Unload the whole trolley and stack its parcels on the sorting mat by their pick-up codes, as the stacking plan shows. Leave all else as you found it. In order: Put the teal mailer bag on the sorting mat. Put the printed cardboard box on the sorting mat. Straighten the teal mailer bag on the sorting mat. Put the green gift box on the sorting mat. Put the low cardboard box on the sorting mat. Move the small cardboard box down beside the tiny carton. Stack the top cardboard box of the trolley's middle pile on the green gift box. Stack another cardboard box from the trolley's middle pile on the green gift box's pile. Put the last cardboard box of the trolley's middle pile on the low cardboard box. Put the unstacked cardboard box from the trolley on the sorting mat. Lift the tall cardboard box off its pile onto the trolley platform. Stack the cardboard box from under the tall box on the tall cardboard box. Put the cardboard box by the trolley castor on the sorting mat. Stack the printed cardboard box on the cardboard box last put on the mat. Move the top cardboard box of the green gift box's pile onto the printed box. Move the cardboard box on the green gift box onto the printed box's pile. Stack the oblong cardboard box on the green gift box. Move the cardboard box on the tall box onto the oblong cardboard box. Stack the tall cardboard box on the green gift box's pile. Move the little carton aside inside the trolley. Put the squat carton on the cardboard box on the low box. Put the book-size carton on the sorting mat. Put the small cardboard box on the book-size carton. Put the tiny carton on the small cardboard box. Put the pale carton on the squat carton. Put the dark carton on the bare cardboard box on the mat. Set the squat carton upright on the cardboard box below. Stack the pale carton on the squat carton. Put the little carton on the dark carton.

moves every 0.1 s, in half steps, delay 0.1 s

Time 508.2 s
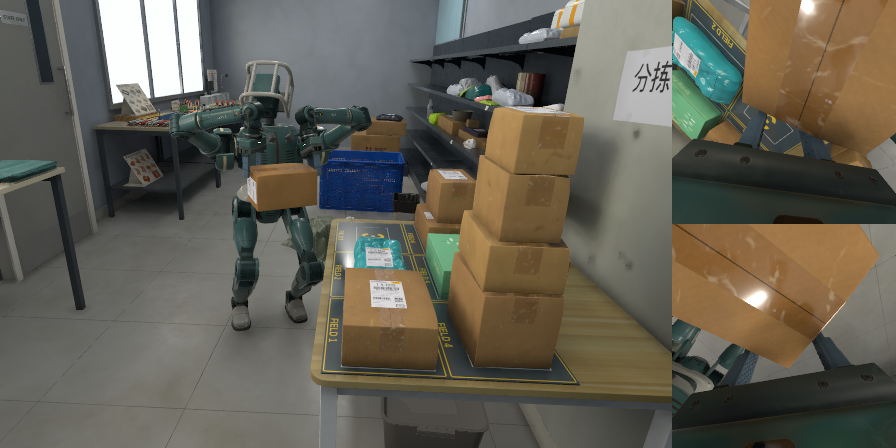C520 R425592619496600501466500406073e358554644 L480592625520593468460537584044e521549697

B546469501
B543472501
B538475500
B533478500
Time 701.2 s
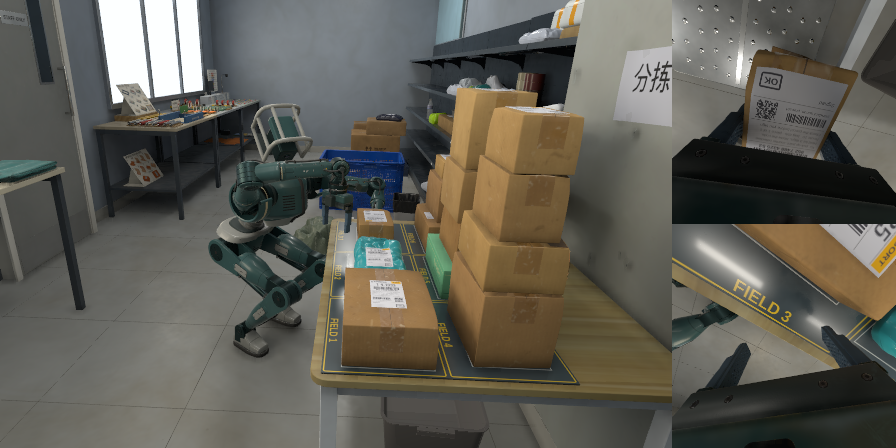C520 R501635613498600497570500428100e428586602 L543734709500600500501500400087e549638771

hold
B499503498
B497508496
B494513493
B492518490
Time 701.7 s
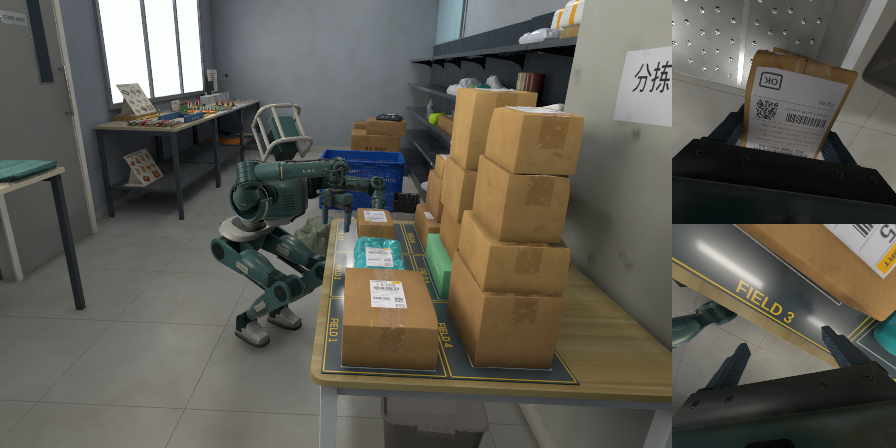C520 R501635616497600498569500428100e427586605 L543734711500600500500500400087e550638773

B490523486
B488528484
B486531483
B485533481
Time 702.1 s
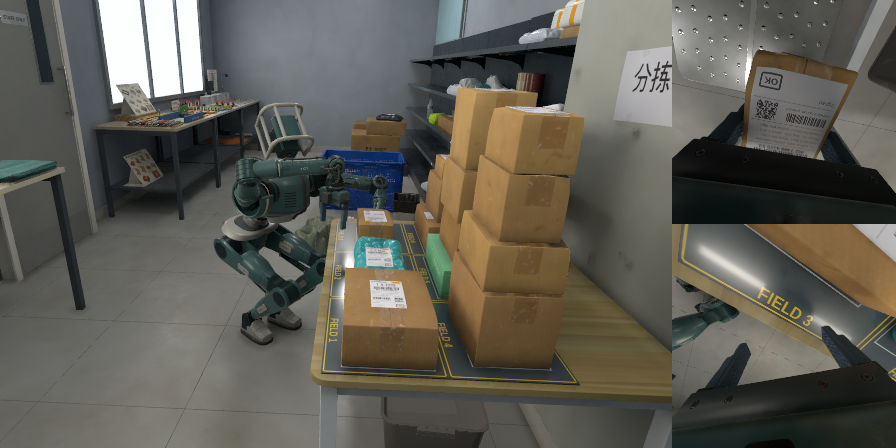C520 R498635624497600498566500425100e425586614 L545734717500600500496500400087e553638778

B485535480
B485536479
B485536479
R500500500 B485536479
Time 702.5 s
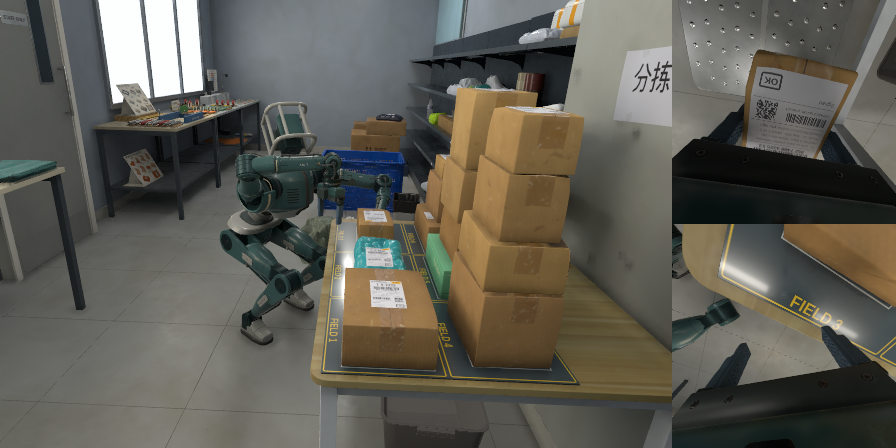C520 R495635636497600498561500421100e421586631 L547734727500600500490500401087e559638787

B485534481
B486532482
B488529484
B489525485
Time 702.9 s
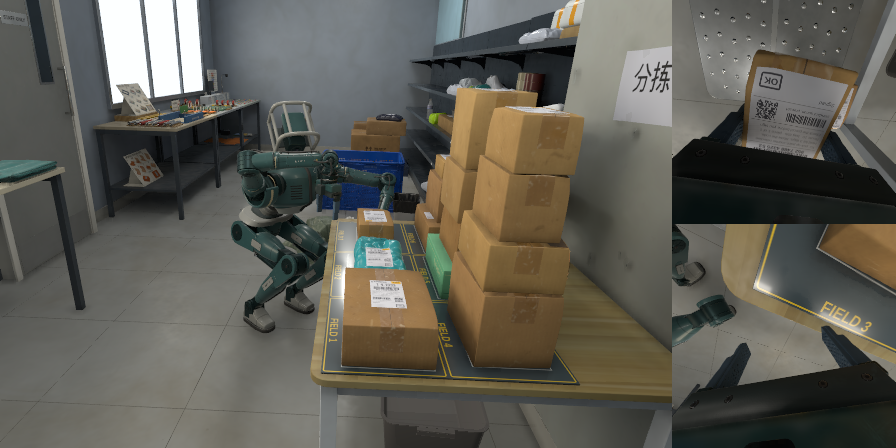C520 R492635649497600498557500418100e419586648 L550734736500600500484500401087e566638795

B491521488
B493516491
B495511494
B497505497
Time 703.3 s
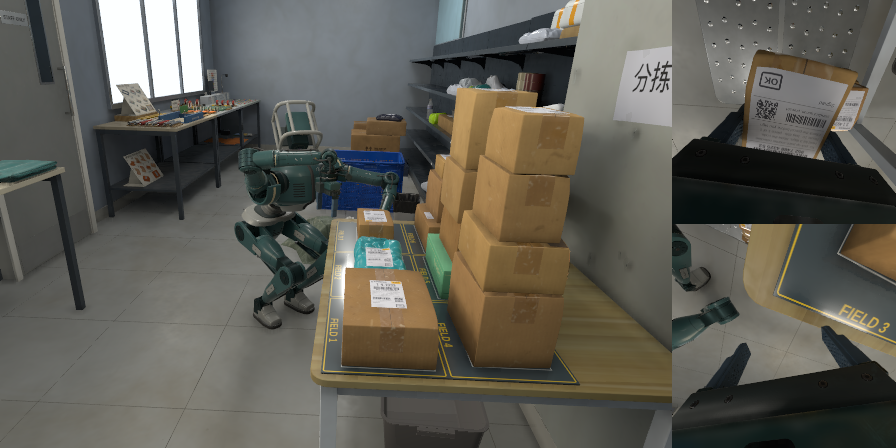C520 R492635656497600498554500416100e418586660 L552734741500600500480500402087e571638801

hold
hold
R509502509501502498500 L503484504
R517504519501506494500 L506466505
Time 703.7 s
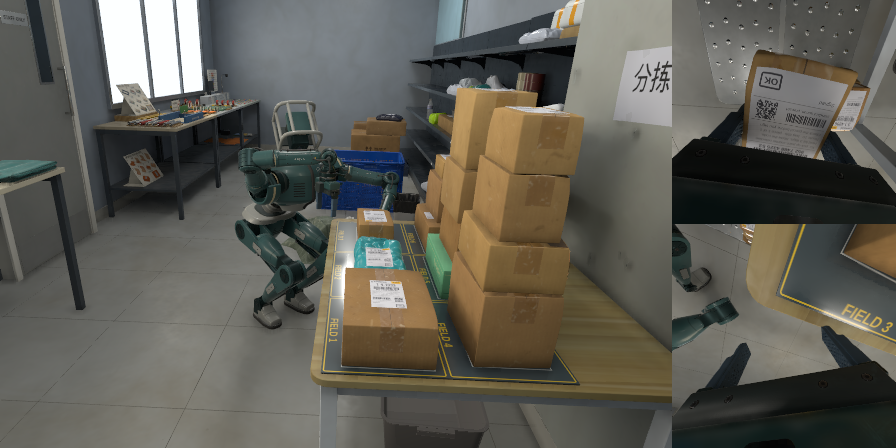C520 R491635657497600498553500415100e417586660 L552734742500600500480500402087e571638801

R531506533503510488500 L509444509
R543510541504512487500 L512428512
R551512551506514483500e520494505 L515412514
R555512556505516480500 L517404515
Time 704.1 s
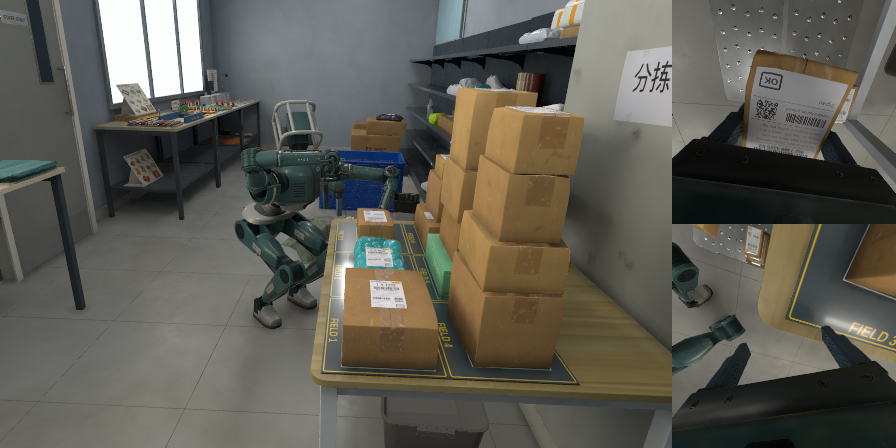C520 R501637666508600501545497411100e421586661 L554718745500600500480500402087e572630810

R559512557505518480500 L519396516e497450547
R561512558505518480500 L518398518e494452544
R560512560506518478500 L518396518e492458540
R559510557506516478500 L518398518e490460540
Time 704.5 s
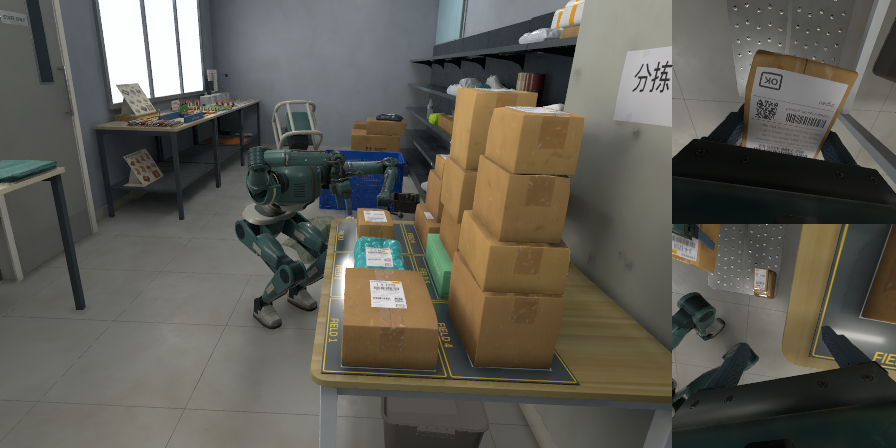C520 R514640679523597502532495405100e427584663 L558695748500600500480500402087e571620820

R559512557506516478500 L518398518
R559510557506518478500e532488516 L518398518
R559510557508518479500e535486519 L518396518
R558510555506518478500e538486523 L519396516
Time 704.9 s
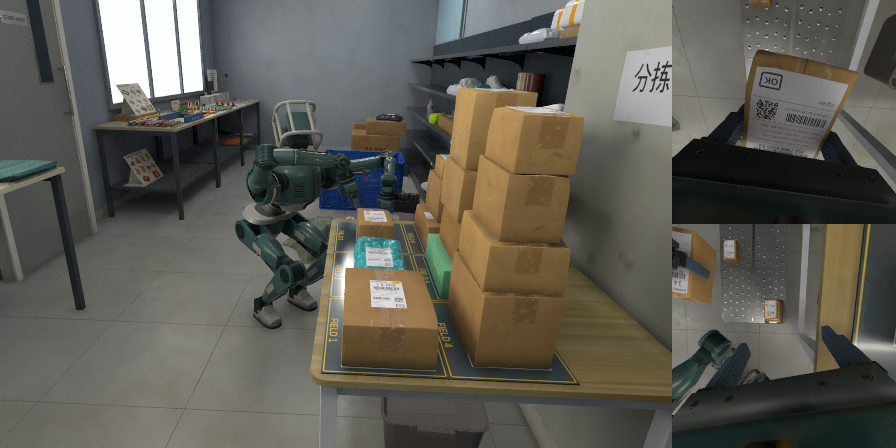C520 R526642690536593503520495402100e433583665 L562676752500600500480500402087e569614826

R558512555505518480500e540486528 L519396516
R556512554505516480500e543484532 L516402517
R554518548505516480500e543486534 L516418517
R548528543504514482500e543490534 L514442513
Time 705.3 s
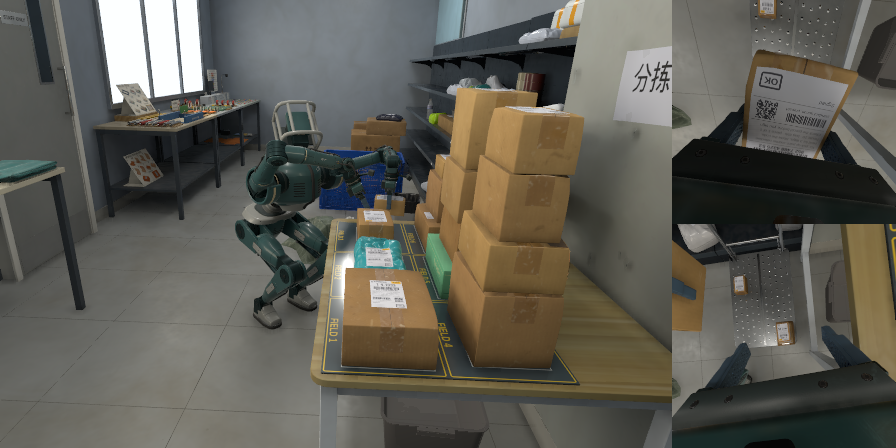C520 R540645704552586501505498400100e444579673 L566652756500600500480500402087e566607831

R535550533503510488500e542498529 L511484510
R522568519502506492500 L508522506
R512586508500504496500 L505564504
R504598502 L502590501
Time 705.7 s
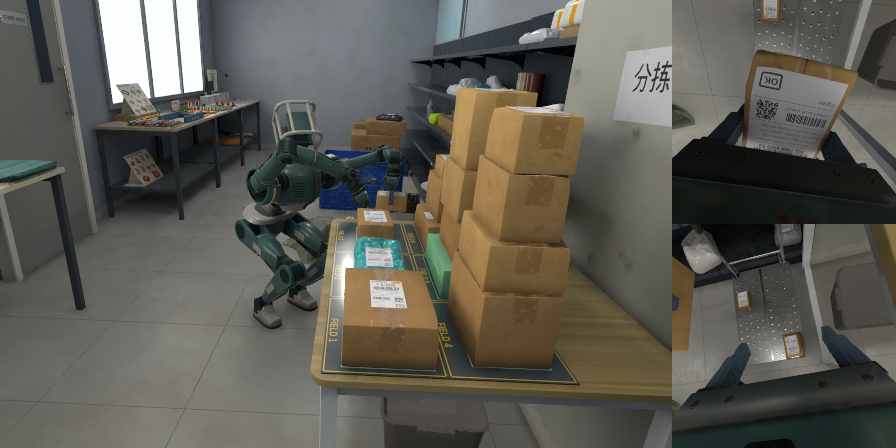C520 R545659709557582499499499400100e454580678 L568656758500600500480500402087e566609832

R498604499 L500602500
R498606499e539562483 L500606500
R501602498 L499604502
R501606498 L497604501e506526492
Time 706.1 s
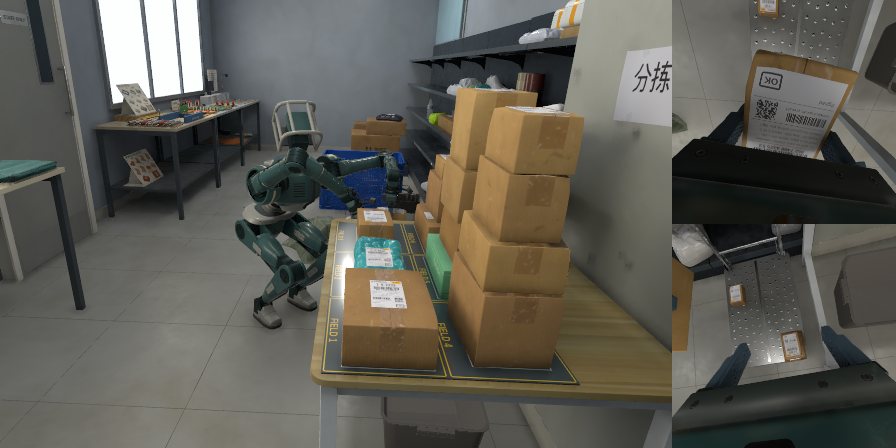C520 R545683709557582499499500400100e462593676 L568679758500600500480500402087e567617832

R500602500 L500602500e507520486
R500604500 L500602500
R501604498e513610473 L499604502
R501602498 L500602500
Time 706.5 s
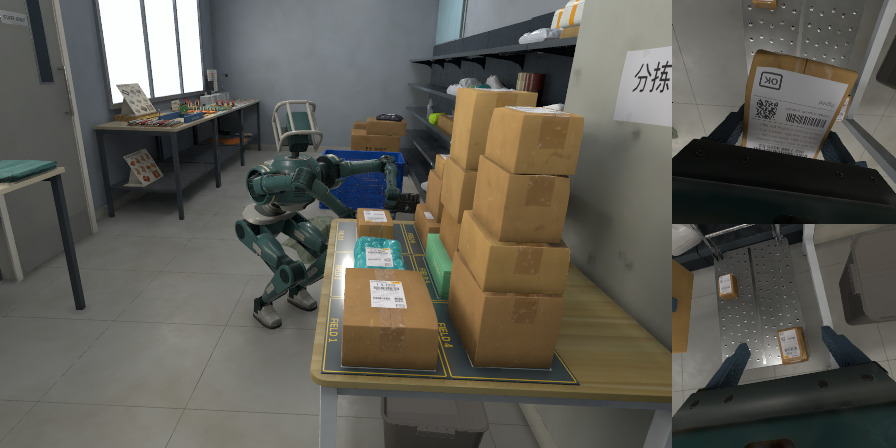C520 R545706709557582499500500400100e468613672 L568702758500600500480500402087e569623829

R501604498501500498500e501612485 L500604500
R500600500e495608493 L499600502
R498594499 L499590502
R500582500 L500580500
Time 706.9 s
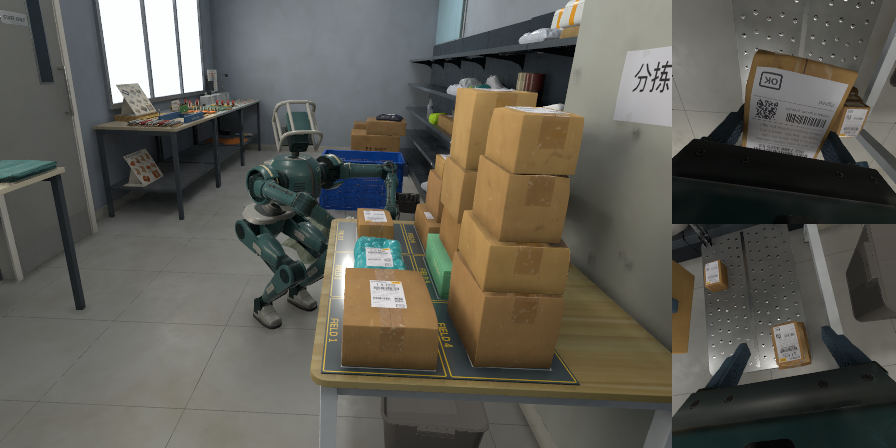C520 R545726709557582500499500400100e468631670 L568722758500600500480500402087e570629824

R500560500e496562509 L500560500
R500538500e487546500 L500538500
R500518500e491528500 L500518500
R501506498e497512501
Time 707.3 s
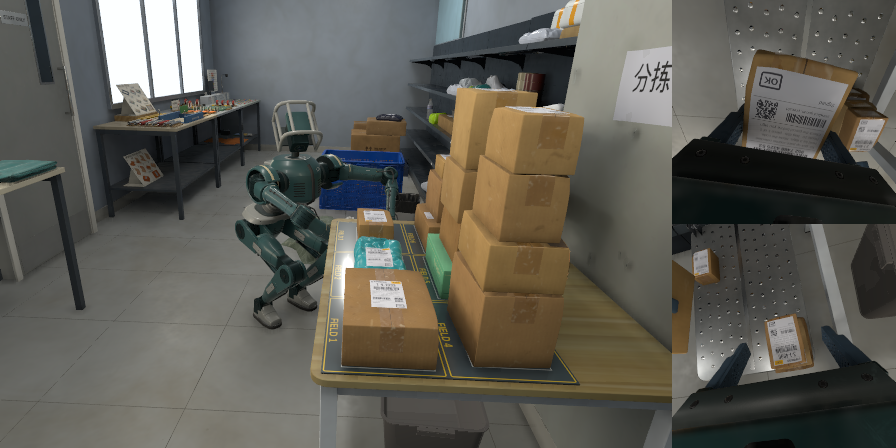C520 R545738709557582500499500400100e467646672 L568734758500600500480500402087e571636819

hold
hold
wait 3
R499498502
hold
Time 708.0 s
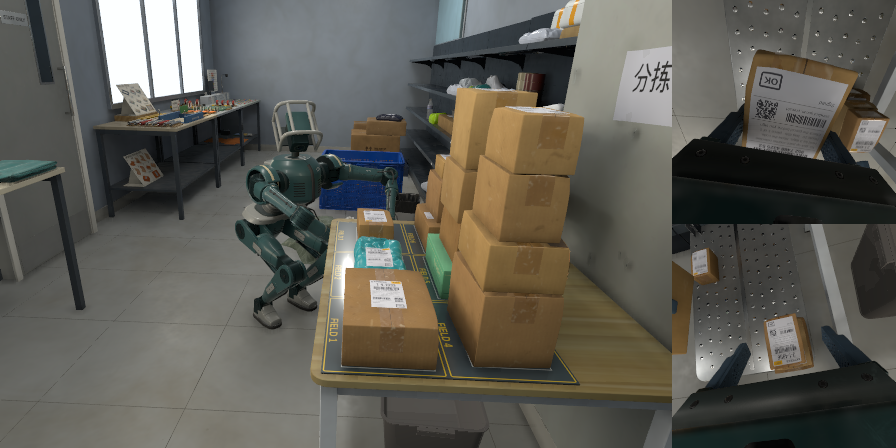C520 R545738709558582500499500400100e466646672 L567734758500600500480500402087e571636819

hold
hold
R508512502500502500500
R513528504
R519544507500504500500
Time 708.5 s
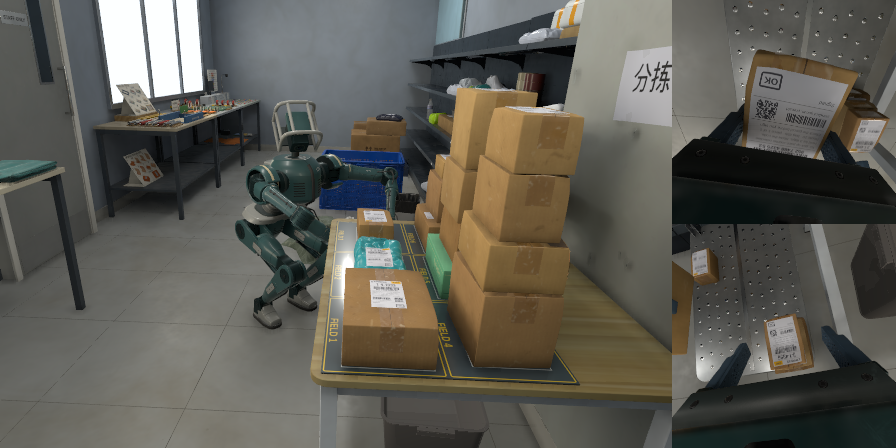C520 R546739709557582499498500400100e467649674 L568734758500600500480500402087e571636819

R522556506500506500500
R518562504
R513560504500502500500
R507552503e495548529
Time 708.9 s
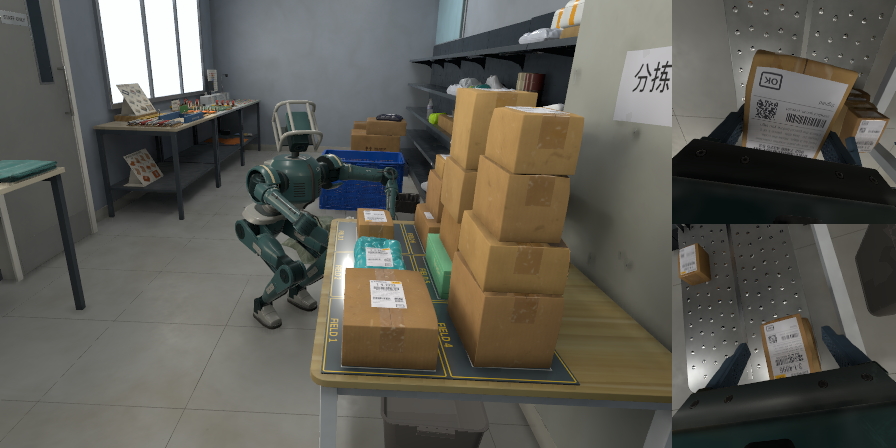C520 R550752710557582498496500400100e470659682 L568734758500600500480500402087e571636819

R502540501
R499524497
R500512500
hold
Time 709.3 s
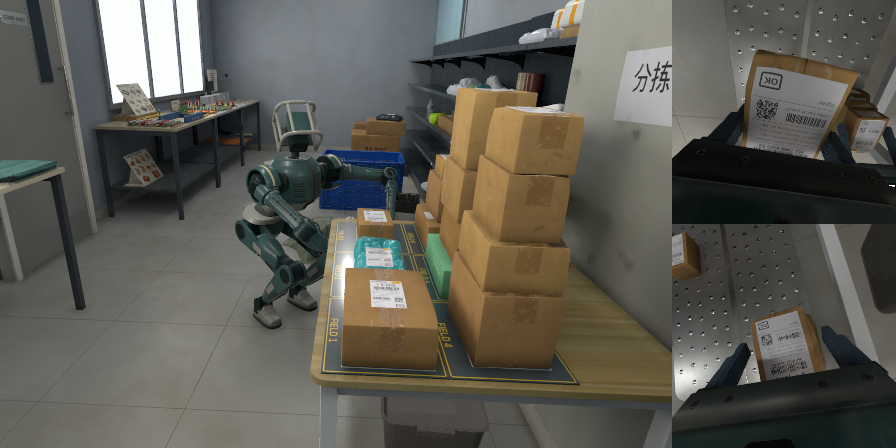C520 R551759710557582497495500400100e469665685 L568734758500600500480500402087e571636819

hold
hold
R501500498500502500493
hold
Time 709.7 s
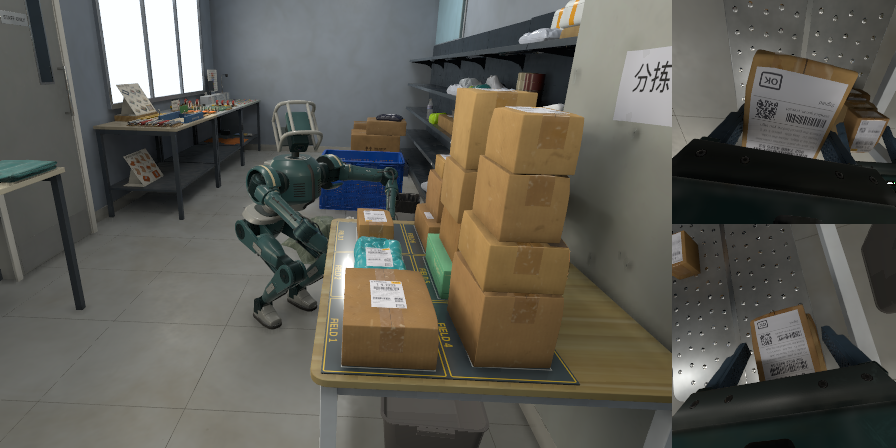C520 R551760710557582497495500400094e469665685 L568734758500600500480500402087e571636819

R500500500500500500493
hold
R500500500500500500493
hold
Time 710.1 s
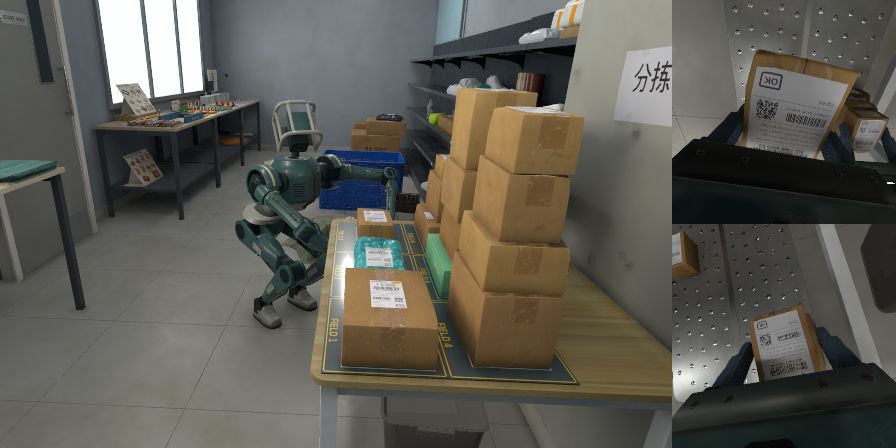C520 R551760710557582497495500400080e469665685 L568734758500600500480500402087e571636819

R500500500500500500493
hold
R500500500500500500493
hold
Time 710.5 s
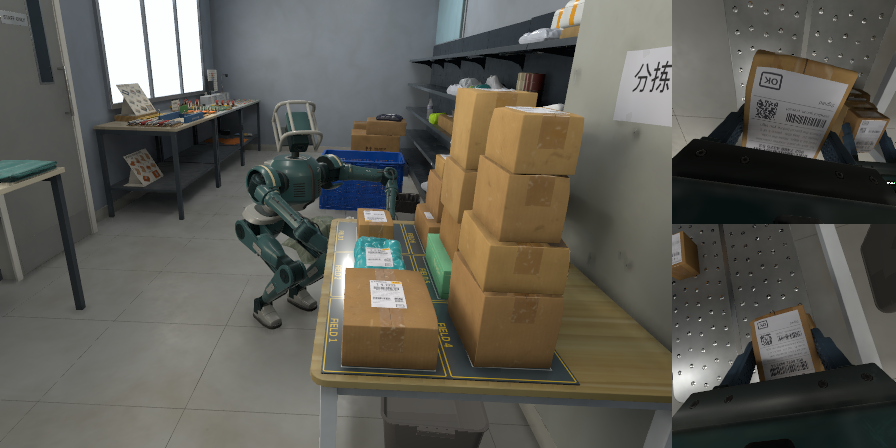C520 R551760710557582497495500400071e469665685 L568734758500600500480500402087e571636819

hold
hold
R500496500498500499493 L500494500
R500490500498500499504 L500488500
R500474500500500500500 L500474500
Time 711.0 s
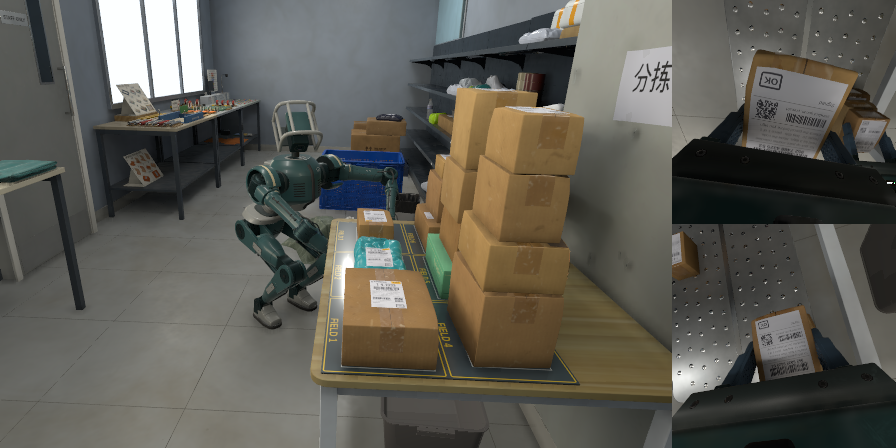C520 R551759710557582496495499400070e468665685 L568733758500600500480500402087e571635819

R500456500 L500456500e500476509
R498436499 L501436498
R499418502e502442463 L501418498
R499408502e502430463 L500406500
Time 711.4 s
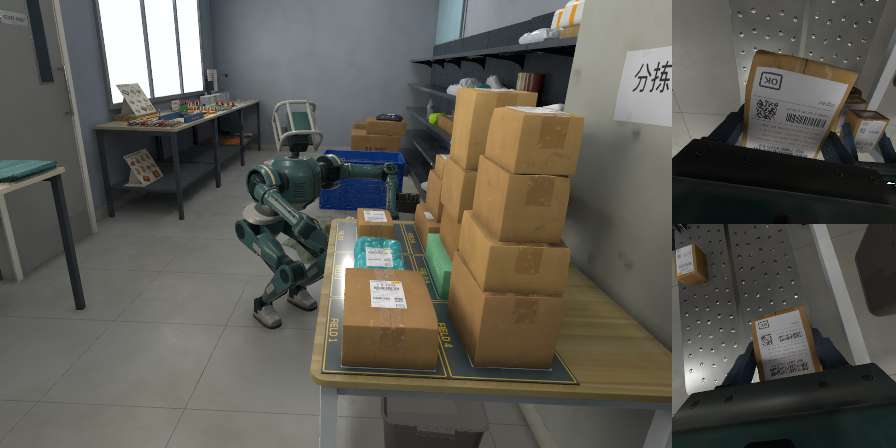C520 R551746710557582497495500400070e468656678 L568720758500600500480500402087e570629824

R500402500e502428468 L500400500
R500398500e499428471 L501398498
R500398500e495426473 L501398498
R497406501e494432480 L500402500
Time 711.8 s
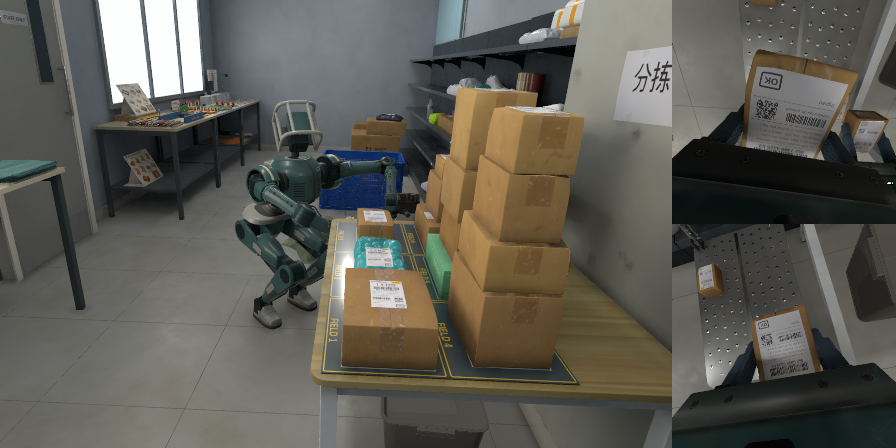C520 R551724710557582497495500400070e468640671 L568698758500600500480500402087e569622830

R492414498e488436479 L503404499500502500500
R479434492 L507412499500506500500
R463460484 L508422502502512501500
R446492478 L513436502502516501500
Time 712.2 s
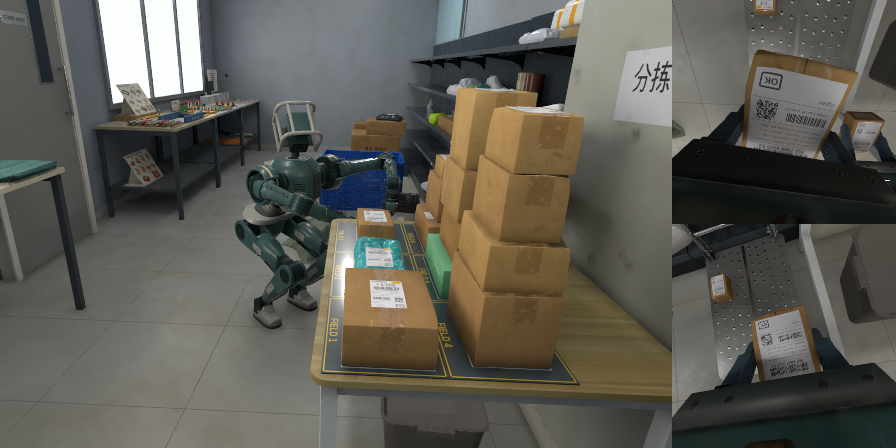C520 R547710709557582497495500400070e466631668 L568681758500600500477500403087e567618833

R431518473 L519444502500520500500
R420536468e440518462 L521452503500524500500e496482503
R416542466e437522465 L521454503500526500500
R415544468e430528466 L521454503500526500500
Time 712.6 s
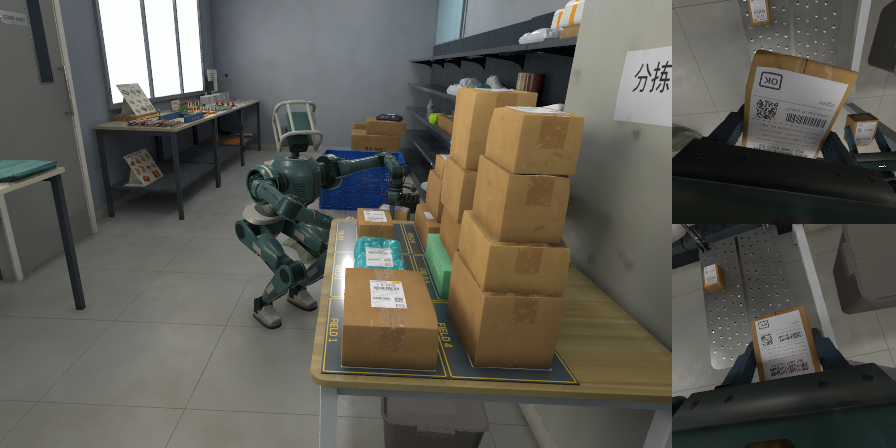C520 R529715702558582497495500400070e451633658 L573668759500600500459500409087e566614834

R414544467e424526468 L521456503500524500500
R414542467 L521454503500524500500
R418542467 L521454503500526500500
R416542466 L521454503500526500500
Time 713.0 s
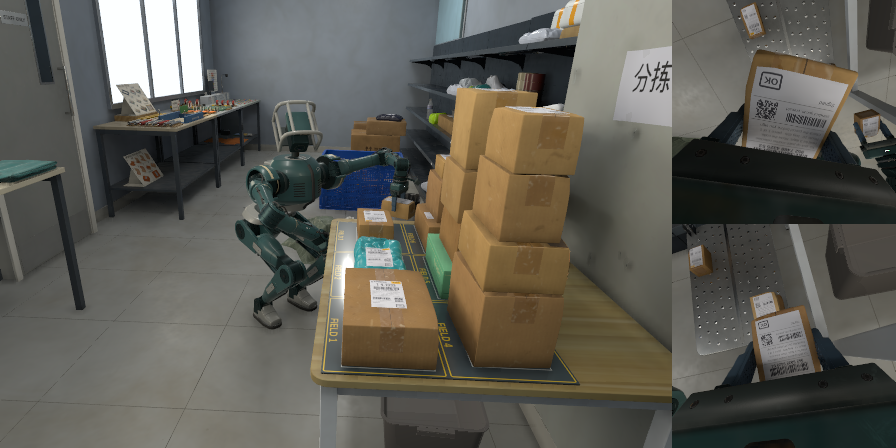C520 R511725694557582497495499400070e433639652 L577658760499600500442499419087e566612833

R415542468502500501500 L521456503501526498500
R415542468e404528496 L521454503501526498500
R418542467 L521454503500524500500
R421544466 L521460503500524500500
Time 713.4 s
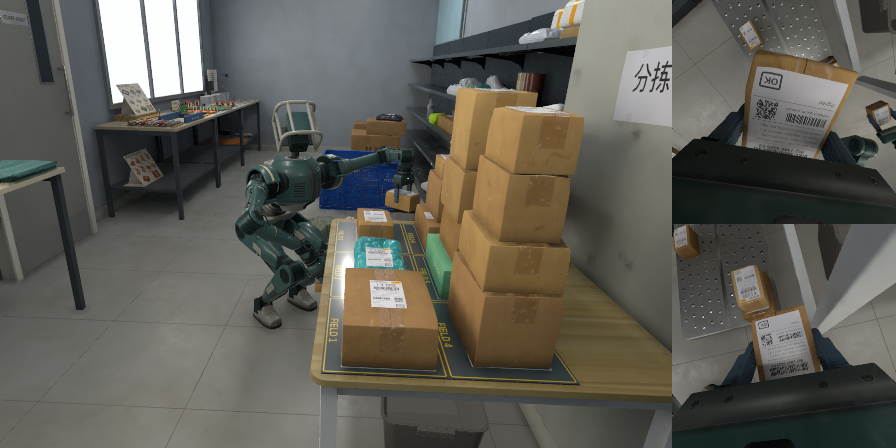C520 R492734687557582497495500400070e413645650 L582648760500600500427500432087e566609832

R424548468 L519470502500522500500
R435550473 L516484503500520500500
R451552481 L513500502500516500500
R470548488 L508516502500508500500
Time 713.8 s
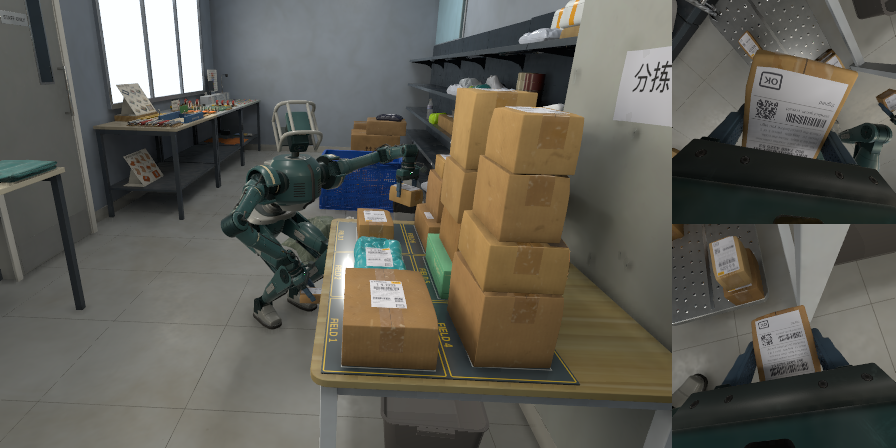C520 R478745682557582497495500400070e400649653 L585645761500600500417500444087e566608831

R486538493 L504524500
R495524497 L502520501500502500500
R498510499
hold
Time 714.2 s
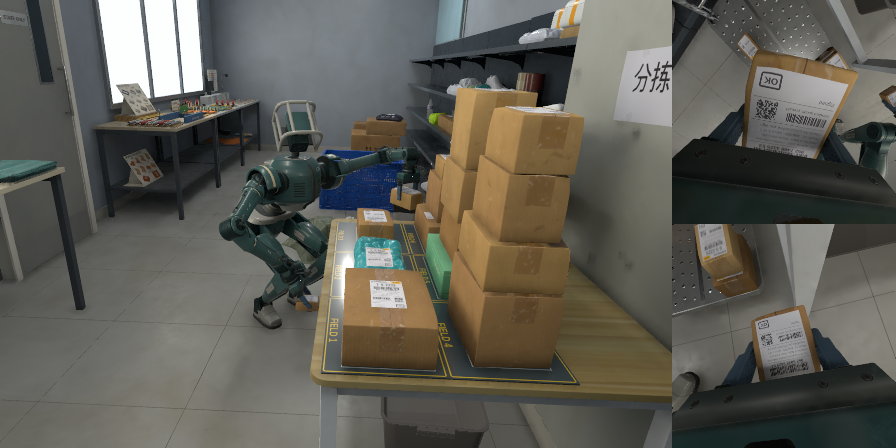C520 R476751681557582497495500400070e399653654 L586648761500600500416500445087e566610832

L500500500
hold
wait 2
R500494500e503492499 L498492499e497486501
R500482500e503482499 L498480499e497474501
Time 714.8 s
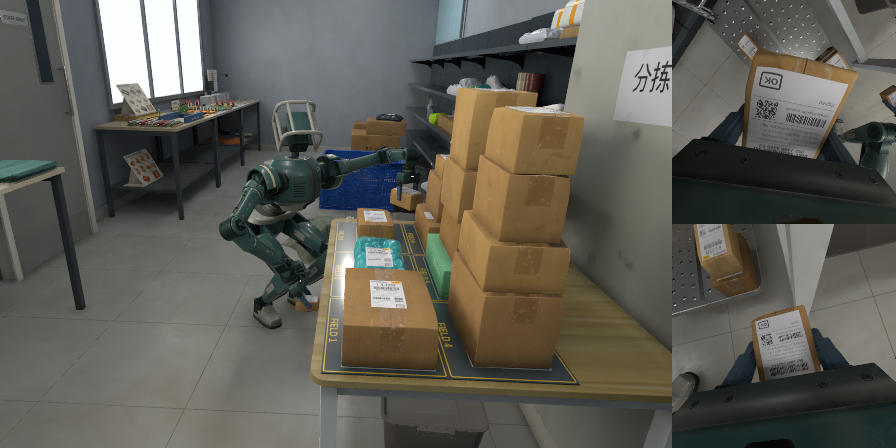C520 R476751681557582497495500400070e399652654 L586648761499600500416500445087e566609832

R502468501e502470501 L500468500e499468502
R500460500e500460500 L500460500e500462500
R500450500e498454499 L500450500e500456500
R500446500e496450498 L500446500e499454497
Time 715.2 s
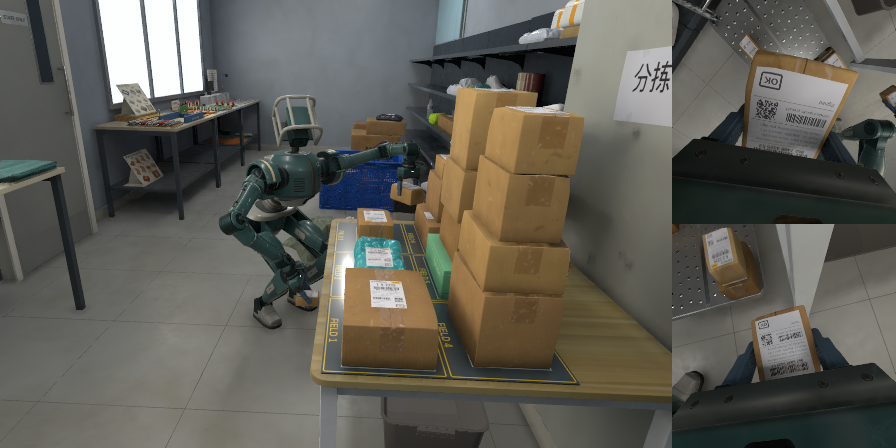C520 R476744681557582497495500400070e399646654 L586641761500600500416500445087e566603832

R500454500e498456499 L500452500e500458500
R500460500e500460500 L500458500e500458500
R500460500e500460500 L500458500e500458500
R500462500e502462501 L500460500e500460500
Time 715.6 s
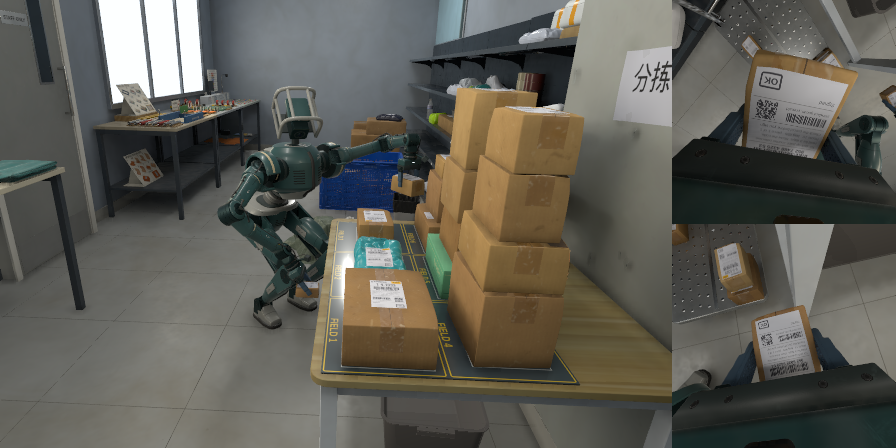C520 R476732681557582497495500400070e398634654 L586629761500600500416500445087e566591831

R500462500e502460501 L500460500e500460500
R500458500e500458500 L500456500e499458502
R500456500e500458500 L500456500e499458502
R500460500e500460500 L500460500e500460500
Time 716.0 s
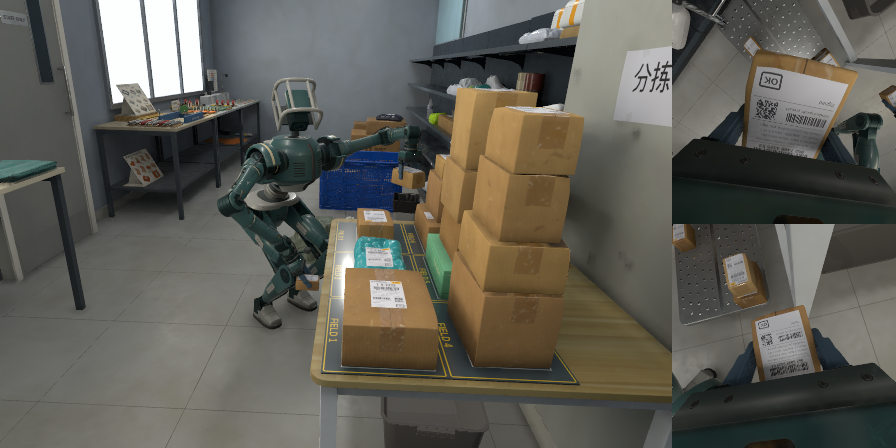C520 R476723681557582497495500400070e398625654 L586620761500600500416500445087e566582831

R500460500e500460500 L500460500e500460500
R500460500e500460500 L500458500e500460500
R500460500e500460500 L500458500e499460502
R500462500e500462500 L500462500e499460502
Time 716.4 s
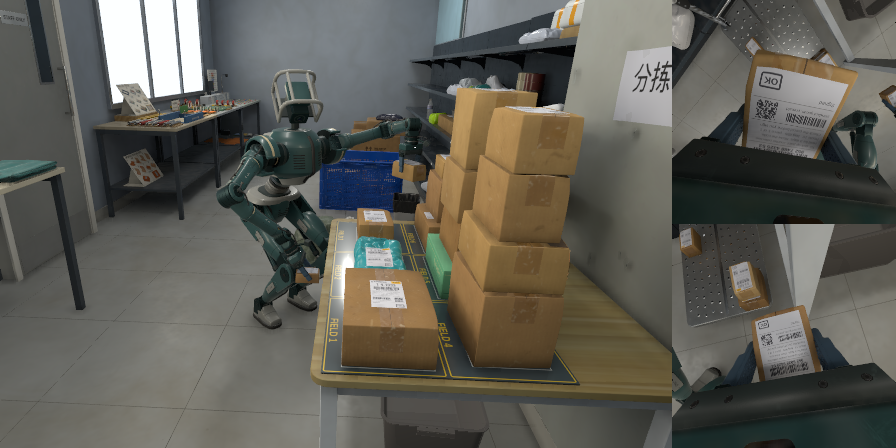C520 R476715681557582497495500400070e398618654 L586613761500600500416500445087e566576831

R500472500e502468501 L500472500e501466503
R500484500e504480502 L500482500e501476503
Re502492501
hold
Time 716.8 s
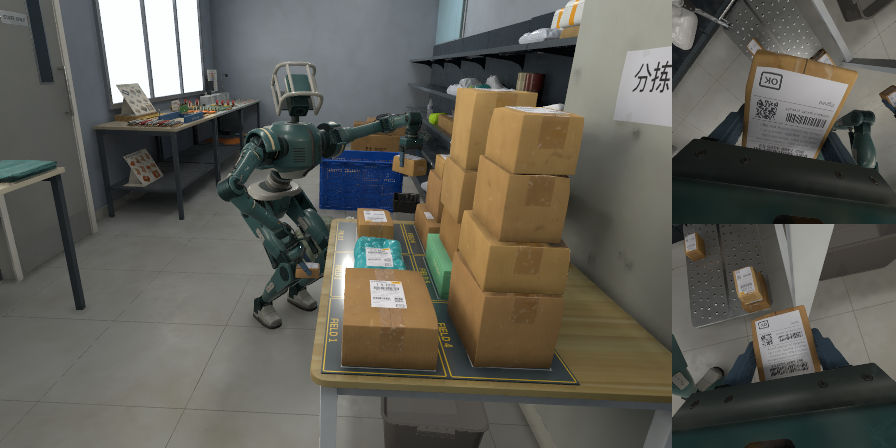C520 R476711681557582497495500400070e399612654 L586608761500600500416500445087e566568832

hold
hold
hold
B501499497
B505496489
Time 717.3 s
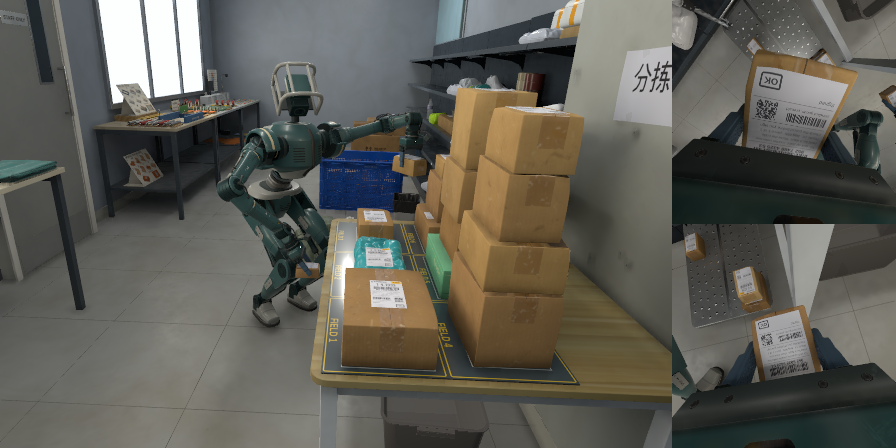C520 R476711681557582497495500400070e399612654 L586608761500600500416500445087e566568831

B511490476
R500500500501500498500 B518483463
B523477452
L498500499 B527472442
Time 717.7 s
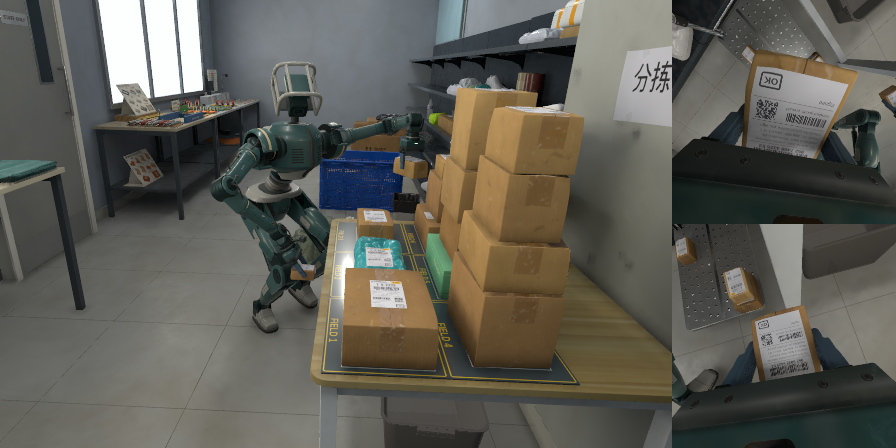C520 R470710673557582493488500401070e391612652 L585608746499600500413499451087e570568817

B530469434
B532467429
B534464426
B534464426
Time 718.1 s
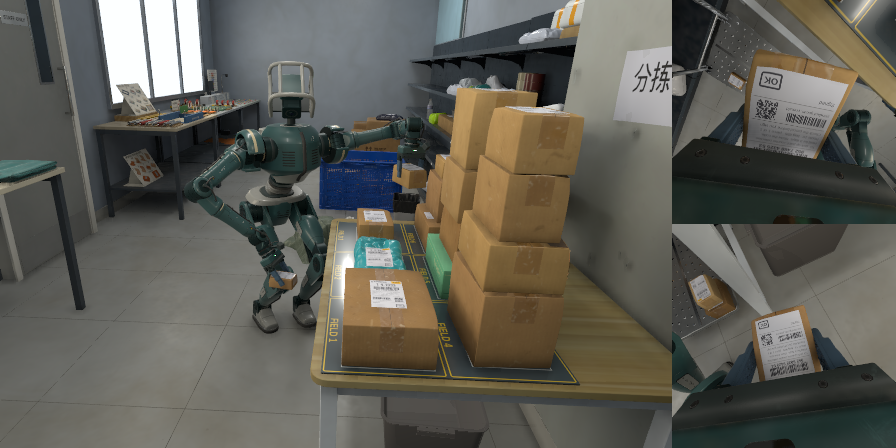C520 R445710649554582481466500406070e360612646 L574608694499600500404500472087e574568761

B533465427
B530469433
R500498500 B528472439
B524476448
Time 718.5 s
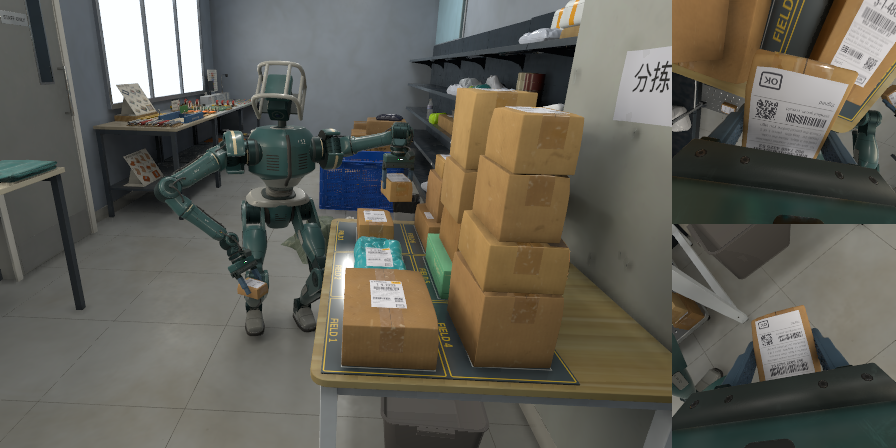C520 R417711632549582470447500415070e334612646 L552608648500600500400500493087e568568715

B520480458
B514487471
B508493483
L502498501
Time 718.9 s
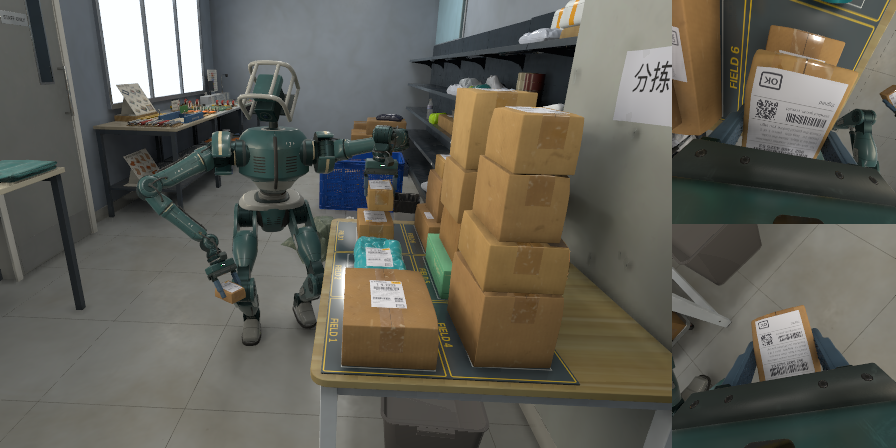C520 R400711625545582464438500422070e322612649 L536608626500600501400500504087e561568694

hold
hold
hold
hold
